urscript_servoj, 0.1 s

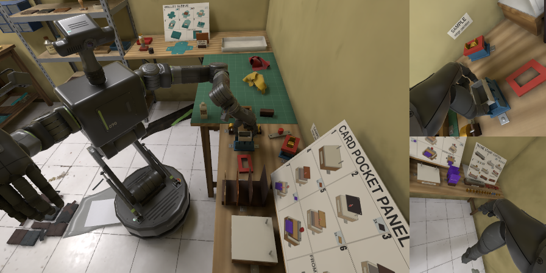R joints 122 54 -58 97 -95 113 -140, 455 -300 375, 0 0 -100, 100 0 0, 96, tips 15 -12 123, 21 106 124, 4 106 125, -13 107 122, -28 104 102. L joints 82 58 -65 112 49 -101 80, 523 327 79, -1 1 -100, -80 -60 1, 33, tips 15 -13 124, 15 -79 125, 6 -45 63, -10 -43 56, -22 -41 51. Torso joints 196. Base. Camera 854 -226 710, -51 49 -71, 73 67 -7
servoj([2.1352, 0.9430, -1.0071, 1.6908, -1.6618, 1.9641, -2.4481]) # right
rq_move(0) # right
set_thumb([0.015, -0.012, 0.123]) # right
set_index([0.021, 0.106, 0.124]) # right
set_middle([0.004, 0.106, 0.125]) # right
set_ring([-0.013, 0.107, 0.122]) # right
set_little([-0.028, 0.104, 0.102]) # right
servoj([1.4371, 1.0198, -1.1359, 1.9594, 0.8547, -1.7588, 1.4009]) # left
rq_move(167) # left
set_thumb([0.015, -0.013, 0.124]) # left
set_index([0.015, -0.079, 0.125]) # left
set_middle([0.006, -0.045, 0.063]) # left
set_ring([-0.010, -0.043, 0.056]) # left
set_little([-0.022, -0.041, 0.051]) # left
set_torso([0.196])
set_base([0.000, 0.000, 0.0000])

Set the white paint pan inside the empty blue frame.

servoj([1.4240, 1.0221, -1.1403, 1.9634, 0.8452, -1.7478, 1.4088]) # left
rq_move(207) # left
set_thumb([0.016, -0.032, 0.121]) # left
set_index([0.017, -0.060, 0.123]) # left
set_ring([-0.011, -0.042, 0.056]) # left
set_little([-0.022, -0.042, 0.051]) # left
set_base([0.000, 0.000, -0.0003])
